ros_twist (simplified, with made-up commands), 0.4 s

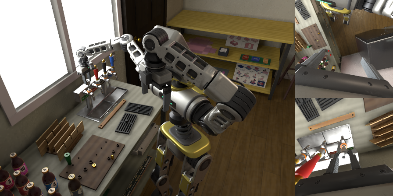R 243 -676 285, 0 0 -100, 88 47 0, 30. L 280 136 643, 0 0 -100, 0 100 0, 110. Base. Camera 665 661 1124, -45 -67 -59, -82 57 -1

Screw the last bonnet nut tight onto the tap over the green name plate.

right_twist: {linear: {x: 0.000, y: 0.000, z: -0.024}, angular: {x: 0.00, y: 0.00, z: 0.00}}
right_gripper: {position: 0.000}
left_twist: {linear: {x: 0.000, y: 0.000, z: 0.000}, angular: {x: 0.00, y: 0.00, z: 0.00}}
left_gripper: {position: 0.110}
cmd_vel: {linear: {x: 0.000, y: 0.000}, angular: {z: 0.000}}
